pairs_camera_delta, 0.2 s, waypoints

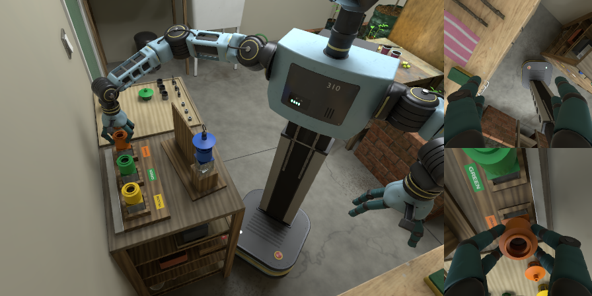R -394 -41 1031, -6 67 74, -99 7 -14, 38, tips 19 -26 130, 19 27 130, -19 28 131, -19 -27 130. L 381 172 624, -5 67 74, -84 -43 33, 112, tips 19 66 131, 19 -66 131, -19 -66 131, -19 66 131. Base. Camera 1708, 5 -67 -74

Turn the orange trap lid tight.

R: position x=+0 y=+0 z=+0 rotation rx=-2.7 ry=+34.6 rz=+37.7 grip=-15 thumb thumb_x=+0 thumb_y=+13 thumb_z=-3 index index_x=+0 index_y=-22 index_z=-7 middle middle_x=+0 middle_y=-22 middle_z=-7 ring ring_x=+0 ring_y=+21 ring_z=-7 | L: position x=+0 y=+0 z=+0 | base forward=+0 left=+0 turn_left=+0.1
